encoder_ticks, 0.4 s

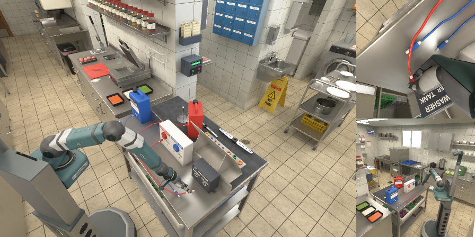R joints 70 65 86 -12 -129, 260 -661 64, -16 -92 -35, 59 19 -79, 3, tips 15 34 124, 16 60 126, 7 45 63. Torso joints 812. Base. Camera -339 -803 1138, 72 26 -64, 34 -94 1
2846,2786,3027,1909,577,3,15,34,124,16,60,126,7,45,63,812,0,0,2048

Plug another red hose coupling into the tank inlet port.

2846,2806,2972,1969,387,0,15,43,121,17,49,122,7,45,63,812,0,0,2048
